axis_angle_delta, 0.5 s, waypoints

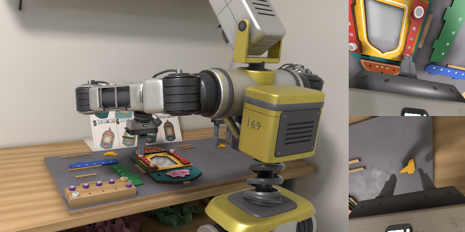R 504 -298 61, 0 0 -100, 0 -100 0, 58. L 465 120 63, -1 0 -100, 0 100 0, 0. Base. Camera -610 630 509, 83 -50 -25, -50 -86 7

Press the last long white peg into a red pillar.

right position: 0.0 0.0 0.2; rotation: -0.24 -0.21 0.95 0.3
left position: -3.6 5.2 2.9; rotation: 0.43 0.81 0.41 0.5; gripper: 2.8
base: -0.1 0.0 0.0
